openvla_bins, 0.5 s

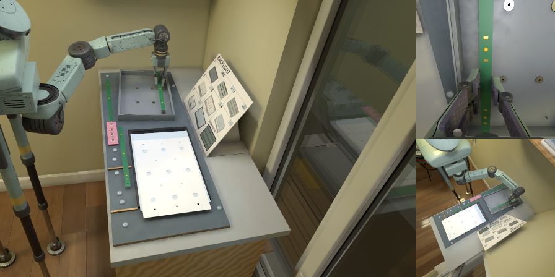R -245 -289 1643, -13 77 62, -97 2 -23, 17. Base. Camera 913, 13 -77 -63

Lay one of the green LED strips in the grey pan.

127 138 137 128 128 130 17 128 128 128
